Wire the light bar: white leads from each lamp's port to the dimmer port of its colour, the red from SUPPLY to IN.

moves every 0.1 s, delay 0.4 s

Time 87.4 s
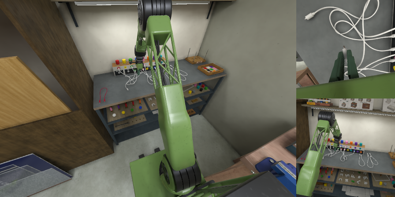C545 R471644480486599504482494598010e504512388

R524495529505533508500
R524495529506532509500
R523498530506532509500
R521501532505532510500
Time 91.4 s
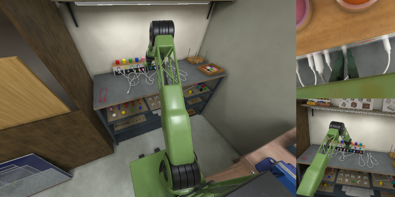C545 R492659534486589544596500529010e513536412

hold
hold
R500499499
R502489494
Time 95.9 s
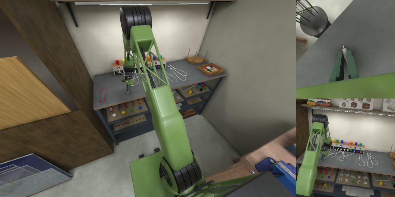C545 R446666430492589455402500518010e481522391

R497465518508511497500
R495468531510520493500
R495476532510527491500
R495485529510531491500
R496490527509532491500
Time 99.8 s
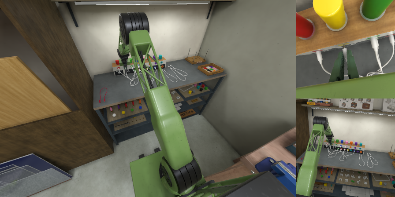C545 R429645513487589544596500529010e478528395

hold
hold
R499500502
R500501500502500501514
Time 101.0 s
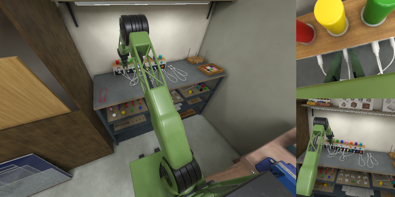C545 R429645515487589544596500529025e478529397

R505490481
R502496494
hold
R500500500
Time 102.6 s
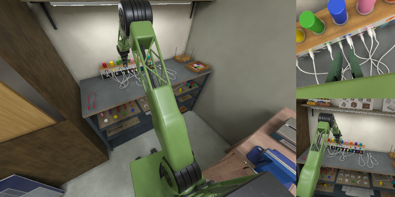C545 R432634503487589544596500529021e484517387

hold
hold
hold
R512505507500501500500
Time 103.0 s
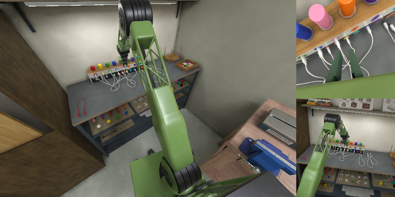C545 R432634503486589544596500529021e482517386

R526511515499502500500
R539517523498499499500
R545519526498494499500
R547520527498489500500
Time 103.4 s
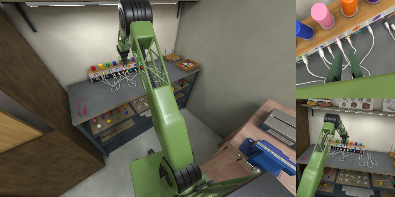C545 R433634504487589544596500529021e482517386

R546519527499487500500
R545520527501486500500
R544519526502485501500
R545519527503488502500
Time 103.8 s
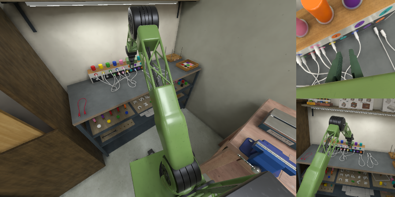C545 R453643515484590540593500536021e493524397

R546520528503493502500
R538519524502497501500
R524516517
R511511510
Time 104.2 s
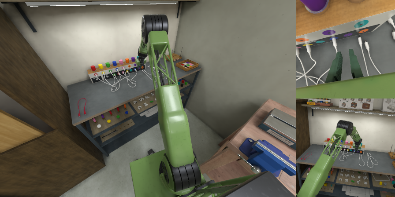C545 R473651528475589538584501554021e507532408

R503507505
hold
hold
hold
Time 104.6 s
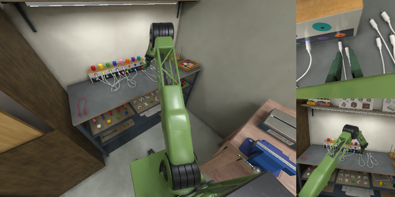C545 R484658536473588538582501557021e514540415

R500508500
R499516501
R499518501
R499514501500500499480
R499509500
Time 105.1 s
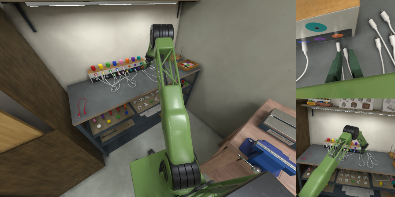C545 R484659536473588539583500556021e514541415

hold
R499501499
R499501500
hold
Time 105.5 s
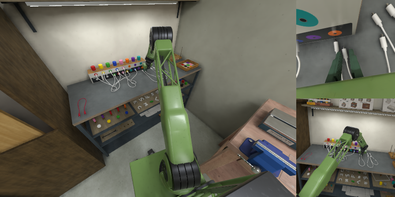C545 R484666537474589539583500556013e513545418

hold
R503489495
R504477489501501500500
R496467482500504500500
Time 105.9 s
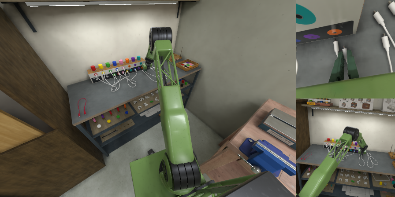C545 R484666536474589539583500556010e513545418

R483469480499507500500
R468485488499506500500
R461503499499504500500
R469515508
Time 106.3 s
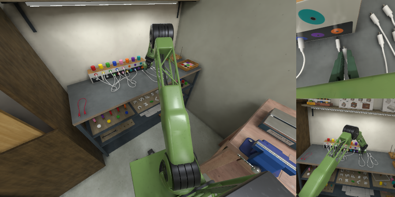C545 R484658532475588540584500554010e513537412

R483512511501500500500
R494508509501499500500
R498503504
R500499501
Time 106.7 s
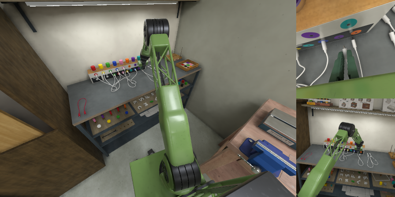C545 R470657530478589540588500548010e504536410

hold
hold
hold
R498501502
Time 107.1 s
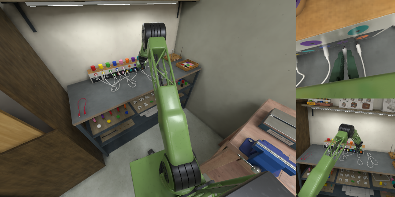C545 R468658533477589541587500549010e503539412

R497501505
R496501507
R496500507
R495500508
R494500510
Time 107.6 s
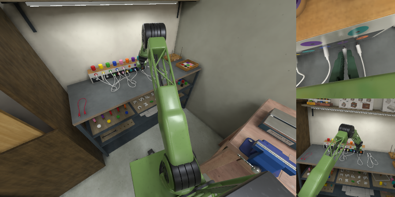C545 R468659533477589541587500549010e503539413

R496500508
hold
R498500505
hold
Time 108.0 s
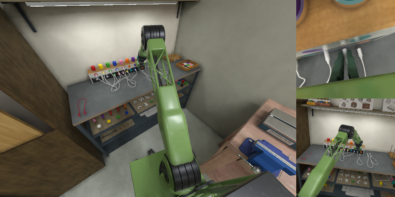C545 R466659536478589540587500549010e501543415

hold
R499500502
R500501500502500501514
R500501499
hold
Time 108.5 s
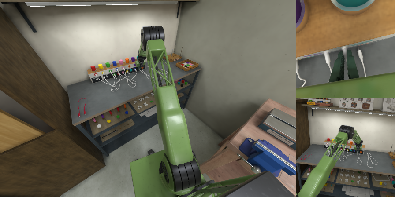C545 R466659536478589539587500549010e501543415

hold
R501497499
R503489495
R508482492
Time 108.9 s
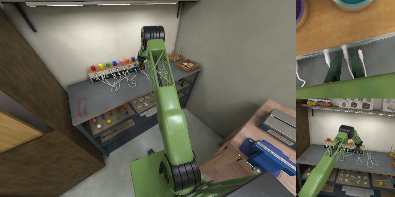C545 R466659536477588541587500549024e501542414

R522488491499497500500
R533501494499495499500
R528510501
R515514504499500500500
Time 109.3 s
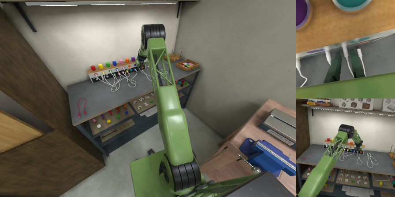C545 R467654534477588541587500549024e503538412

R506512504
R502505502
hold
hold
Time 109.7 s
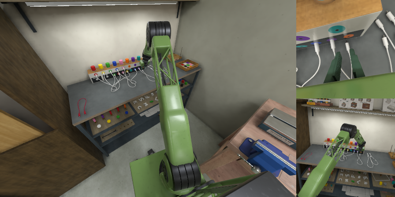C545 R478656534476589539585499553024e509537412

hold
hold
R497508504
R495516508
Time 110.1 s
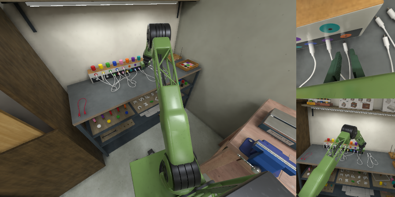C545 R479659534476589539585500553024e510540414

R495519509
R496514508500501500476
R497509505
R498505503
hold
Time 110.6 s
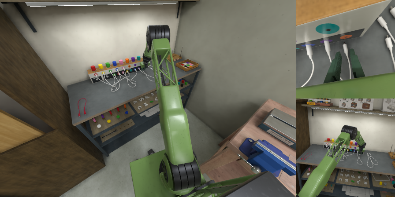C545 R477664536476589538585500553024e509544417

hold
hold
R503487494501500500500
R504474487
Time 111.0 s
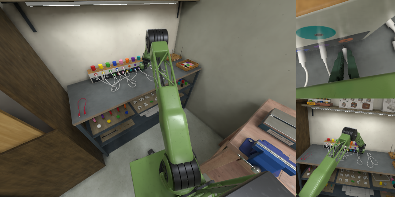C545 R476667538477589539586500552011e508547419

R496461477499502500500
R483461473497504500500
R467466473498503499500
R459476481
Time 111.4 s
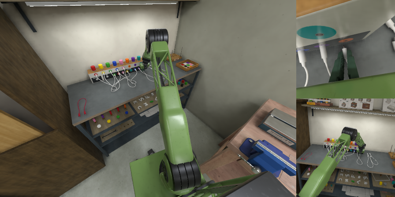C545 R477663537477589540586500552010e509542415

R464489496
R477494508501499501500
R489498510
R496499505
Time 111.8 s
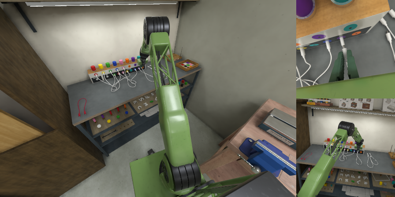C545 R470648527478590539588500548010e504531407

R499500501501500500500
hold
R500500500
hold
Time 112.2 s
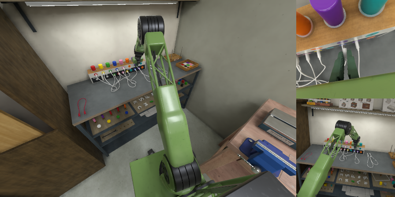C545 R458645528478589539587500549010e498532406

hold
hold
R500500500498499499500
R500499501496499498500
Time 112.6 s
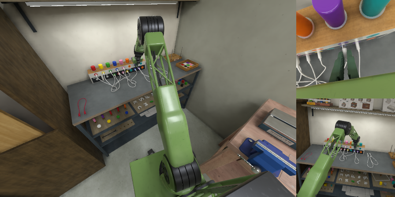C545 R458645528478589540587500549010e498532405

R499500504
R497500506
R495499508
R495499509
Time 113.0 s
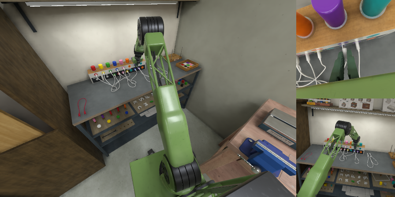C545 R458645528479590537587500550010e498533406

R496500508
R497500506
hold
hold
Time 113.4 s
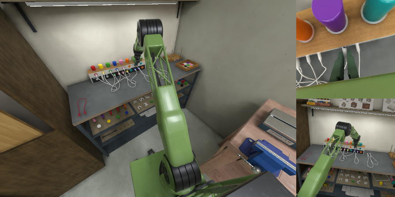C545 R457645530479591535587500550010e497535408

R499500502
R500500500501501500514
hold
R500500500
hold
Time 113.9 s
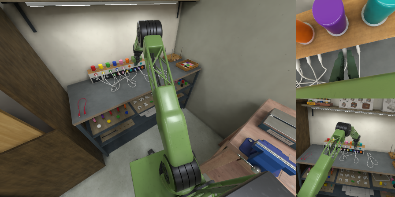C545 R457645531479591536587500550010e497536408

R501500498
R505497490499500500500
R513493482497500500500
R526487481496501499500
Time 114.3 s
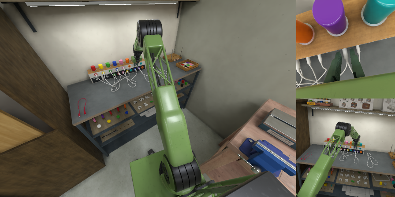C545 R457645531480591536587500549024e497535408

R538484489497500499500
R541485512499498500500
R537487536501496501500
R533491548502494501500
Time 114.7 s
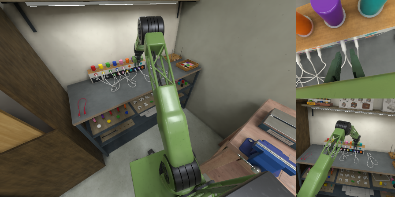C545 R463642525481592533587501549024e500530404

R532489551503493501500
R531488552505493502500
R531491552506493502500
R531493552507492502500
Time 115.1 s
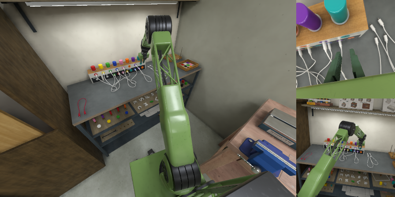C545 R478636534479592532585501553024e508531407

R529500551507491501500
R525517542506491501500
R518534531503492501500
R510547518500494501500
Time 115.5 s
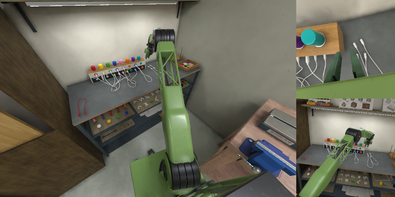C545 R493631560472589536577499563024e521552424

R502554506497496501500
R499543500497498500500
R500530500498499500500
R500516499499500500500
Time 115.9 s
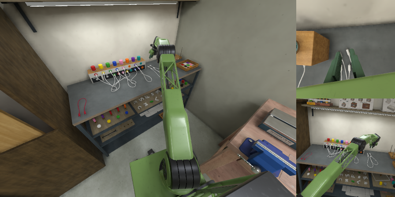C545 R501641573467587537570497571024e526572433

R500507500
hold
hold
hold
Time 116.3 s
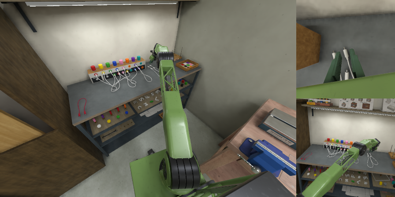C545 R502659573465588532568500574024e527586439

R499507499500496500500
R499515498500492500500
R499519498500494500500
R499516498500498500476
R498509499
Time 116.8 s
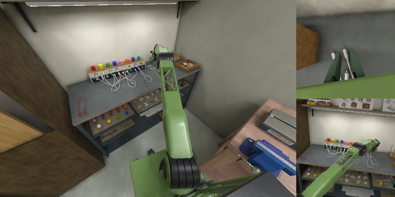C545 R501659573465588532567500574024e527587439

R499504501
hold
R500500500
hold
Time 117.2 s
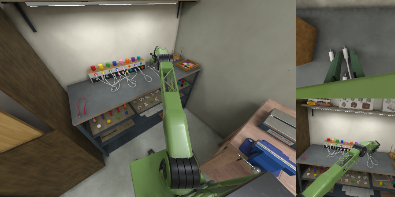C545 R501666573463588529562500579024e528591440

R500500500
hold
hold
hold
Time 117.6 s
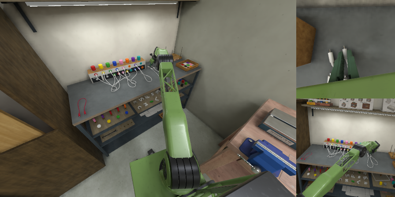C545 R501667573463588529562500579011e528591440

R503486494499500500500
R507470488499501500500
R509456481499504500500
R508454478499506499500
R497459471499508499500
R483471464498509499500
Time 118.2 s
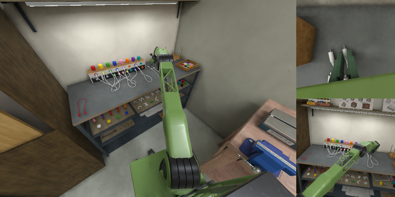C545 R501663571463588529562500578011e528584438

R471483459497509498500
R462491457497509498500
R455497455498509499500
R453501455499509499500
